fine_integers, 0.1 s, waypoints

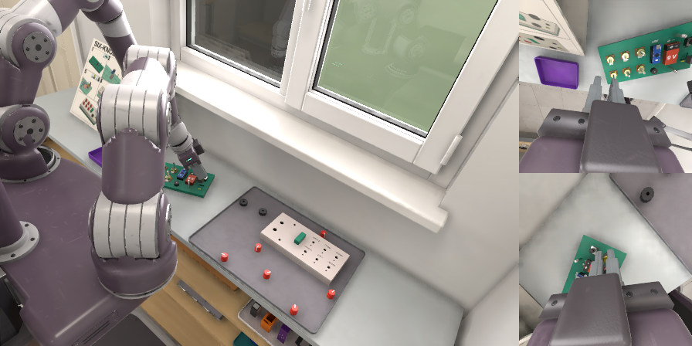R 462 57 811, 38 -23 -89, -53 -85 0, 9. L 402 246 861, 0 0 -100, 0 -100 0, 18. Base. Camera -137 -519 1507, 66 41 -63, 60 -79 13
46248,5731,81122,28306,-8073,6700,871,40204,24646,86055,-31410,-34,-52,1771,0,0,0

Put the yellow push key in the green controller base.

46131,5740,80076,28371,-8045,6641,0,40197,24622,86057,-31404,-34,-47,1830,5,-25,1
